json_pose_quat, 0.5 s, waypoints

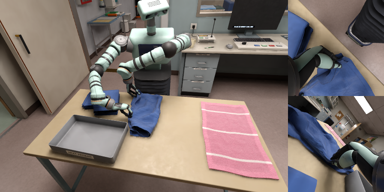R 629 -90 26, 2 39 -92, 3 92 39, 0, tips 9 35 103, 18 40 104, 3 45 105. L 422 -69 30, 3 76 -64, 2 64 76, 0, tips 13 -35 105, 17 -47 106, 3 -46 105. Base. Camera 1258 103 653, -79 -13 -60, -12 99 -5
{"right": {"position": [0.629, -0.090, 0.026], "rotation": [0.005, 0.016, 0.980, 0.197], "gripper": 0.000, "thumb": [0.009, 0.035, 0.103], "index": [0.018, 0.040, 0.104], "middle": [0.003, 0.045, 0.105]}, "left": {"position": [0.422, -0.069, 0.030], "rotation": [0.010, 0.016, 0.907, 0.421], "gripper": 0.000, "thumb": [0.013, -0.035, 0.105], "index": [0.017, -0.047, 0.106], "middle": [0.003, -0.046, 0.105]}, "base": [0.000, 0.000, 0.000]}

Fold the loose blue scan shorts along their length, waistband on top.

{"right": {"gripper": 0.032, "thumb": [0.013, 0.018, 0.105], "index": [0.018, 0.061, 0.105], "middle": [0.003, 0.062, 0.105]}, "left": {"gripper": 0.026, "thumb": [0.013, -0.020, 0.104], "index": [0.018, -0.059, 0.105], "middle": [0.003, -0.058, 0.105]}}
